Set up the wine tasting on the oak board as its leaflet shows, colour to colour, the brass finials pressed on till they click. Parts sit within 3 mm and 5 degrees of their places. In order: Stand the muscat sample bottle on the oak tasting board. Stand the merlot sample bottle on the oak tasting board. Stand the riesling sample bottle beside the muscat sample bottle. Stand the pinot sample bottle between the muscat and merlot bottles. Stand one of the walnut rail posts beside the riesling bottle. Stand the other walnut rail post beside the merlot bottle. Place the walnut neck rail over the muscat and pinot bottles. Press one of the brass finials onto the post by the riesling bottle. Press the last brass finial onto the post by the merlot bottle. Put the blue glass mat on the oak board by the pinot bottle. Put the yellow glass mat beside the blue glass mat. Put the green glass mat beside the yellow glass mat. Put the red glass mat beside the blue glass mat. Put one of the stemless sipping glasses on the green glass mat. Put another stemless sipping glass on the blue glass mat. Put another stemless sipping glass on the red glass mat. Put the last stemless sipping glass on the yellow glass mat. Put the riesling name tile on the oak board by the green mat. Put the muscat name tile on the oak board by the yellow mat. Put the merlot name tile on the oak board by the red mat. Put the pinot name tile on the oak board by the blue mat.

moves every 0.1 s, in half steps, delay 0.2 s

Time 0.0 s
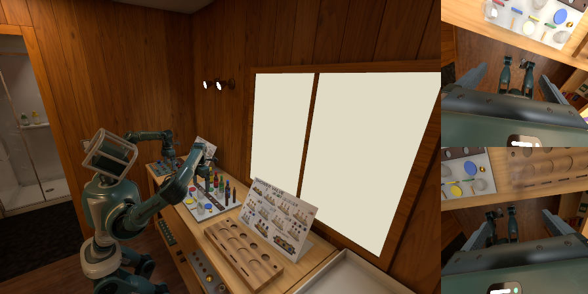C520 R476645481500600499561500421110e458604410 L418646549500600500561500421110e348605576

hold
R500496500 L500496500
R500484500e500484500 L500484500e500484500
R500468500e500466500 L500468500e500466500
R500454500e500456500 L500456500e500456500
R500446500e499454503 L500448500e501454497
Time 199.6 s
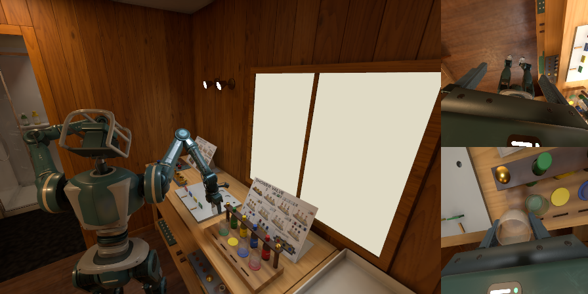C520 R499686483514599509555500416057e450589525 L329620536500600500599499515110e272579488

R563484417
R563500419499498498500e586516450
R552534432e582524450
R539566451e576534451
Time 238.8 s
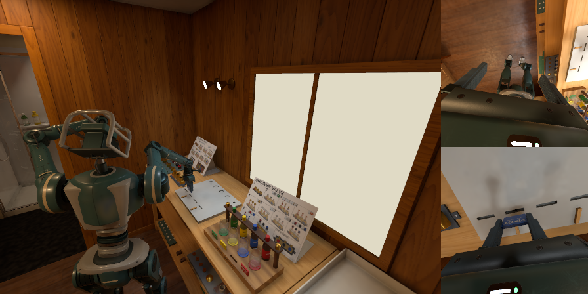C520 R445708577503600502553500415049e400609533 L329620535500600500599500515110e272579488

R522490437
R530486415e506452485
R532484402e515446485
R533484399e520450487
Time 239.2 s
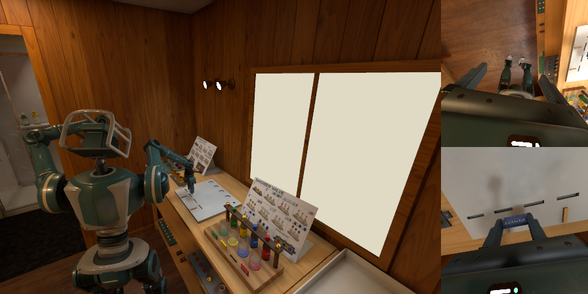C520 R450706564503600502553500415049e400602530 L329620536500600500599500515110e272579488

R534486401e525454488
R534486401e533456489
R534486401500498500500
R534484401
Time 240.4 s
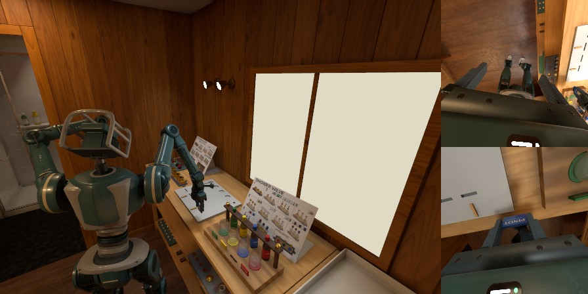C520 R472697499503600502554500416049e434581524 L329620535501600500599499515110e272579488

R557496409
R560498410
R561500411499498498500
R563500412e592526465
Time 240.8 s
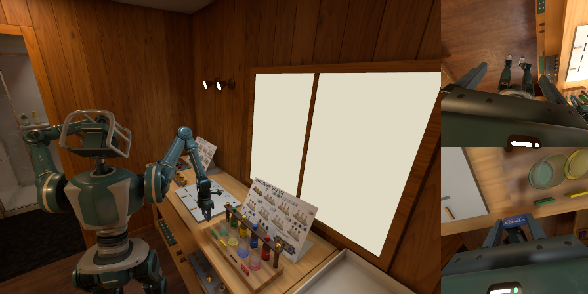C520 R484696479502600502554500416049e455586521 L329620536501600500599499515110e272579488

R563500412
R562502413
R562502413497498499500
R563500412
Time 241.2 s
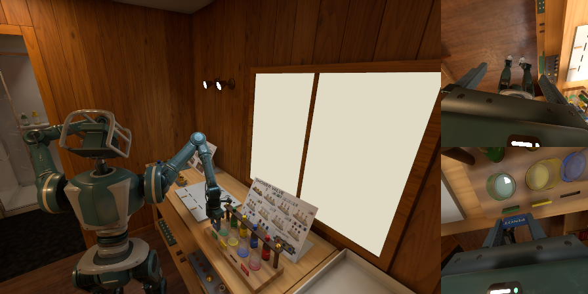C520 R497696459502600502555500416049e474593512 L329620535501600500599499515110e272579488

R563504412
R561512416
R553532427500500500500
R544552439
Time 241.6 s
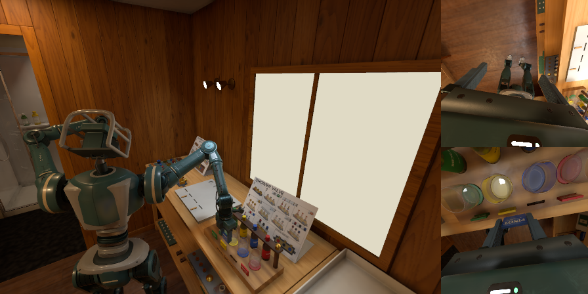C520 R510697440502600501556500417049e489603501 L329620535501600500599499515110e272579488

R526554465
R510544490
R503524501
hold
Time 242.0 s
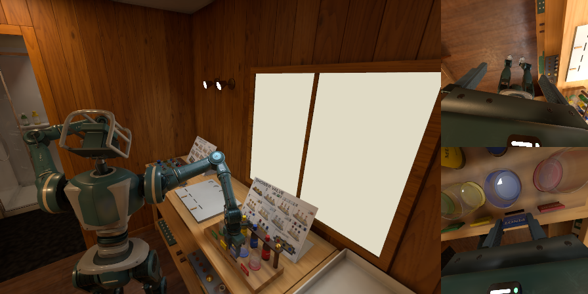C520 R517707431502600501556500417049e497611491 L329620535500600500599500515110e272579488

hold
hold
R499508503
R497516504499500498500
R497520502
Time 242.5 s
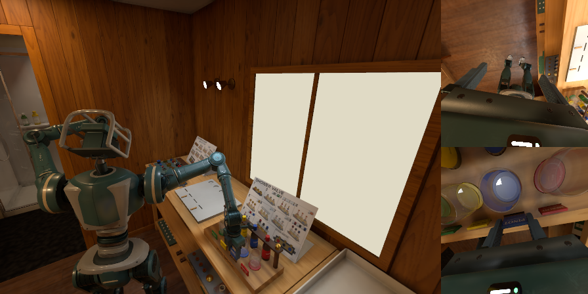C520 R517709431502600501556500417049e497611491 L329620535500600500599500515110e272579488

R498518501
R501518502
R500518500
R500512500
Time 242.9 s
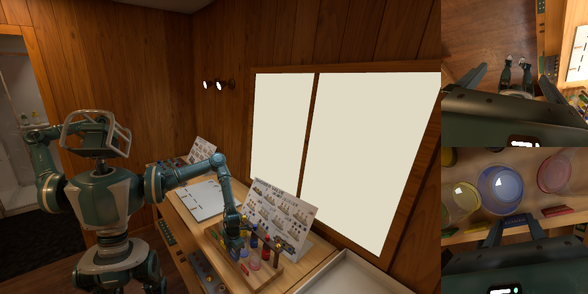C520 R516713432503600500556499417049e498612490 L329620535500600500599500515110e272579488

hold
hold
hold
R500502500500500500515
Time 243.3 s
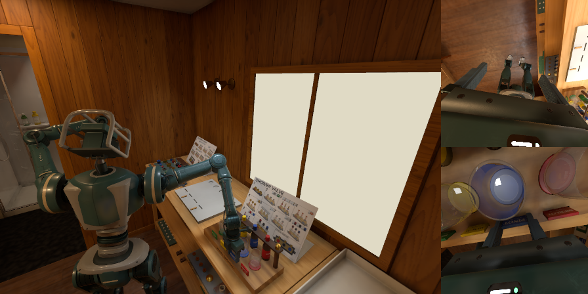C520 R516714432503600501556499417049e498613489 L329620535500600500599500515110e272579488

hold
hold
hold
R500490500
R500474500
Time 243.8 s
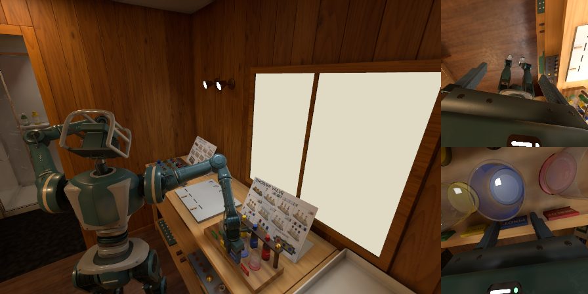C520 R516715432503600501556499417064e498613489 L329620535500600500599500515110e272579488

R500448500
R497420499
R493402499503500496500
R485398502509500491500
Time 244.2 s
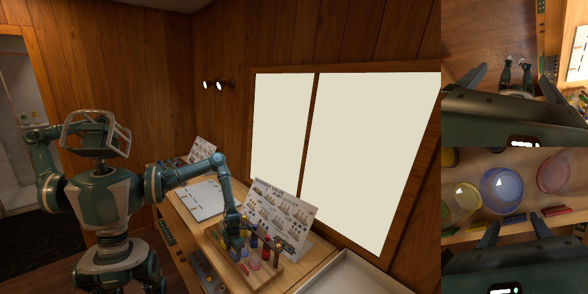C520 R516707432503600501556499417064e495609493 L329620535500600500599500515110e272579488

R474400503512500484500
R465404503516500480500e484470509
R465420503516500480500e489472501
R473444501512500484500
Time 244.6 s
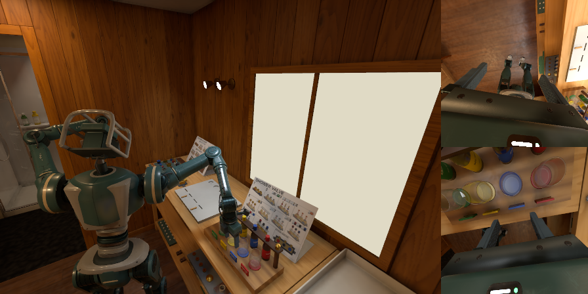C520 R512684432512599506556499417064e491603498 L329620535500600500599500515110e272579488

R485470502509500491500
R494488501
hold
hold
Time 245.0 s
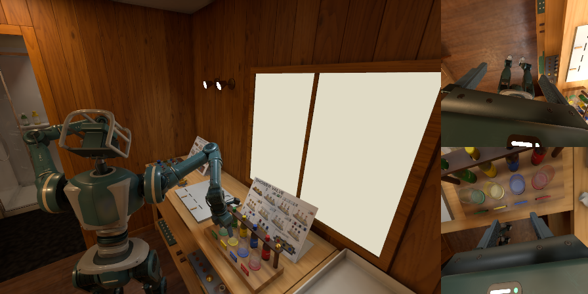C520 R507674433522597514555500417064e490600498 L329620536500600500599500515110e272579488

hold
hold
hold
hold
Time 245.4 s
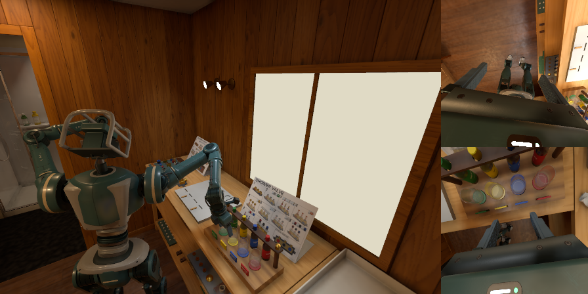C520 R507674433521597515555500417064e490601498 L329620536500600500599500515110e272579488

hold
hold
hold
hold
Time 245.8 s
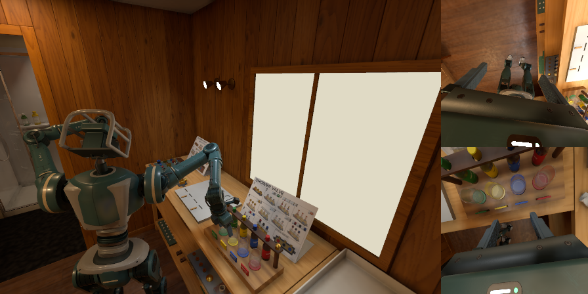C520 R507674433521597515555500417064e490601498 L329620536500600500599500515110e272579488

done
